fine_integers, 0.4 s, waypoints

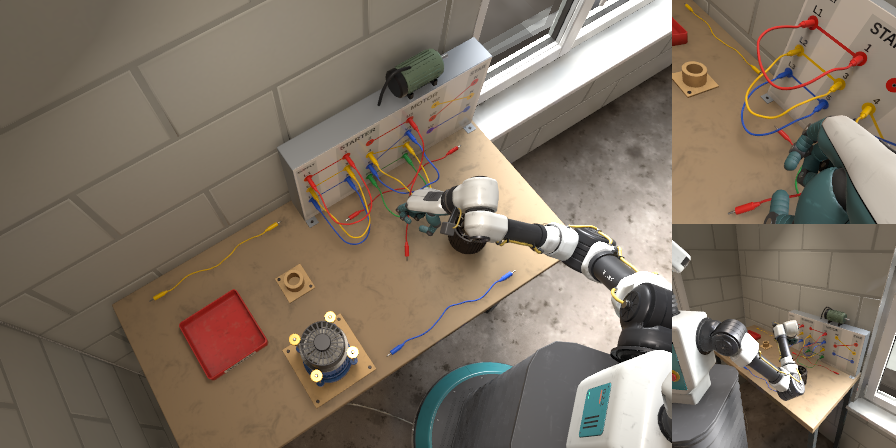R 469 -332 164, 6 24 -97, 97 -23 0, 11, tips 17 28 106, 18 65 108, 6 43 74, -10 40 66, -21 39 59. Base. Camera 414 201 1418, 18 -35 -92, -94 -35 -5
46892,-33243,16447,-23357,-18446,-2892,1101,1746,2841,10587,1757,6545,10750,620,4339,7437,-964,4026,6591,-2101,3949,5947,0,0,0

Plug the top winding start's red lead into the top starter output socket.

47036,-31091,9713,-19669,-24351,-68,1115,1764,2798,10630,1772,6621,10739,612,4390,7490,-971,4026,6575,-2075,3946,5943,-3,-7,-2
